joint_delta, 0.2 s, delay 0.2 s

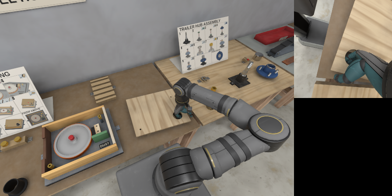R joints 103 74 83 124 -86 83 -36, 286 -233 830, -41 -60 -69, 39 57 -72, 33, tips 13 17 104, 17 62 105, 3 62 105. Torso joints 518. Base. Camera 8 126 1484, 57 -26 -78, -41 -91 0

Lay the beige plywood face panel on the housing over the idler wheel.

R488495488479508504553501t500500500i500500500m500500500
